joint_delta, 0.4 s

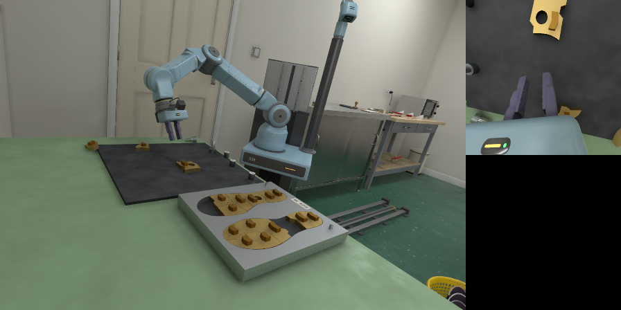R joints 65 60 59 81 -44 75 73, 578 -256 83, 13 45 -88, 96 -28 0, 24. Torso joints 402. Camera 1356 172 336, -92 -25 -31, -31 94 17

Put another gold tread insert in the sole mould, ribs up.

R543559497375524527502500 T499
